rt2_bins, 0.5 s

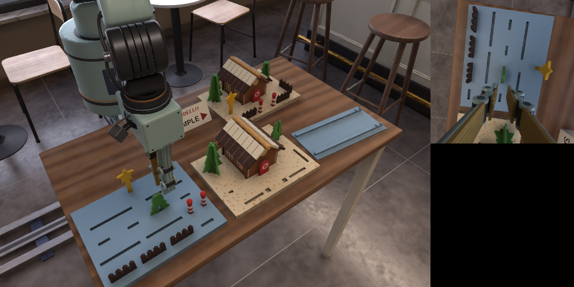R 809 -147 116, 0 1 -100, -100 -1 0, 22. Base. Camera 1289 -323 723, -59 40 -70, 57 82 -1

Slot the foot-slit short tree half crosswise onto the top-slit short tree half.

0 128 125 127 128 128 128 223 128 128 128
